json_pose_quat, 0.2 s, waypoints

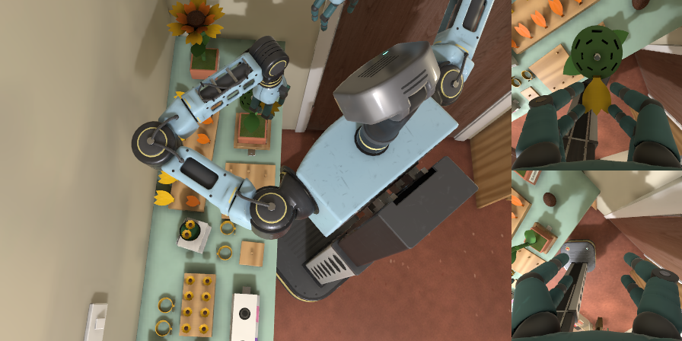R 397 -246 353, 1 0 -100, -1 -100 0, 74, tips 19 -45 131, 19 45 131, -19 45 131, -19 -45 131. L 324 24 270, -5 -2 -100, 30 -96 1, 34, tips 19 25 131, 19 -25 131, -19 -25 131, -19 25 131. Base. Camera -40 367 1284, 23 -19 -95, -62 -78 0
{"right": {"position": [0.397, -0.246, 0.353], "rotation": [0.000, -1.000, 0.007, -0.006], "gripper": 0.074, "thumb": [0.019, -0.045, 0.131], "index": [0.019, 0.045, 0.131], "middle": [-0.019, 0.045, 0.131], "ring": [-0.019, -0.045, 0.131]}, "left": {"position": [0.324, 0.024, 0.270], "rotation": [0.007, 0.988, 0.149, -0.025], "gripper": 0.034, "thumb": [0.019, 0.025, 0.131], "index": [0.019, -0.025, 0.131], "middle": [-0.019, -0.025, 0.131], "ring": [-0.019, 0.025, 0.131]}, "base": [0.000, 0.000, 0.000]}

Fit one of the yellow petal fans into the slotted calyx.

{"right": {"gripper": 0.075, "thumb": [0.019, -0.046, 0.131], "index": [0.019, 0.046, 0.131], "middle": [-0.019, 0.046, 0.131], "ring": [-0.019, -0.046, 0.131]}, "left": {"position": [0.324, 0.024, 0.269], "middle": [-0.019, -0.022, 0.131], "ring": [-0.019, 0.022, 0.130]}}
